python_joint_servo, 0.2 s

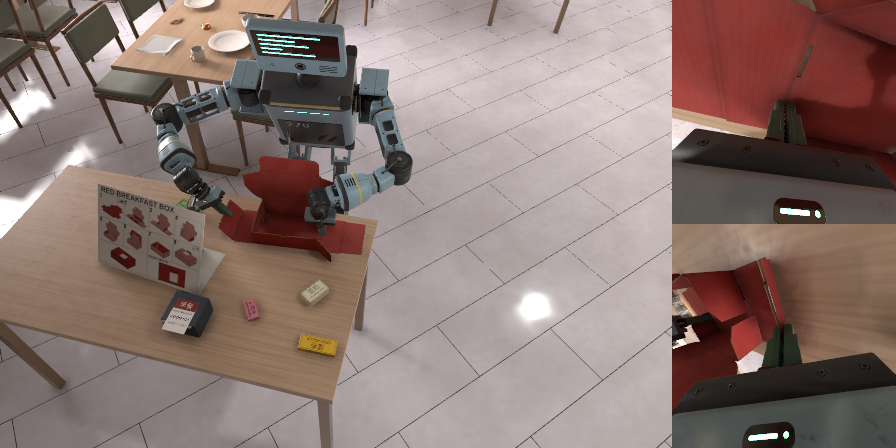R joints 101 65 -84 101 113 -62 -153, 490 -265 52, 0 59 -81, -3 -81 -59, 3. L joints 108 25 -91 89 91 -89 -115, 488 100 17, -22 -1 -97, 3 -100 0, 3. Torso joints 371. Base. Camera 1657 312 1410, -65 -9 -76, -13 99 0
right.servo_j([1.769, 1.140, -1.468, 1.767, 1.966, -1.079, -2.663])
right.gripper.move(0.003)
left.servo_j([1.882, 0.431, -1.588, 1.546, 1.593, -1.557, -2.001])
left.gripper.move(0.003)
torso.move(0.371)
base.move(0.000, 0.000, 0.000)

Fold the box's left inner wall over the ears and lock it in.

right.servo_j([1.771, 1.137, -1.468, 1.764, 1.966, -1.081, -2.662])
right.gripper.move(0.000)
left.servo_j([1.865, 0.428, -1.598, 1.535, 1.586, -1.544, -2.002])
